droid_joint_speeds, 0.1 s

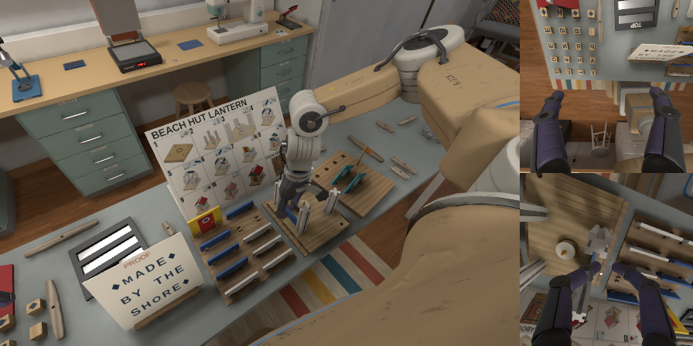R joints 86 53 -117 105 -59 -8 39, 330 -349 93, 0 5 -100, -20 98 5, 15, tips 0 -16 146, 0 16 146. L joints 121 31 -102 115 -83 25 -97, 345 222 344, 0 0 -100, 0 -100 0, 126, tips 0 75 146, 0 -74 147. Torso joints 607. Base. Head -38 48. Camera 78 -49 678, 52 -41 -75, -62 -79 0

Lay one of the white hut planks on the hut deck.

[0.13, -0.27, -0.24, 0.14, 0.10, -0.05, -0.76, 0.88, 0.000, 0.000, 0.000, 0.000, 0.000, 0.000, 0.01, 0.00, 0.00, 0.00, 0.00, 0.01, 0.00, 0.00, 0.000, 0.000, 0.000, 0.000, 0.000, 0.000, -0.002, 0.000, 0.000, 0.00, 0.00, 0.00]
